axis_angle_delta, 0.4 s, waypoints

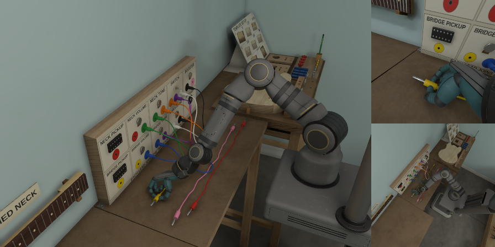R 517 244 1, 3 54 -84, 100 -5 0, 3, tips 15 26 90, 16 47 92, 5 37 54. Base. Camera 75 902 797, 38 -76 -53, -90 -43 -2

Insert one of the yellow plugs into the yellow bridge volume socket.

position: 0.1 -0.3 3.9; rotation: -0.04 0.06 -1.00 8.5; gripper: 0.0; thumb: 0.1 0.8 -0.3; index: 0.1 -0.8 -0.4; middle: 0.0 0.0 -0.1
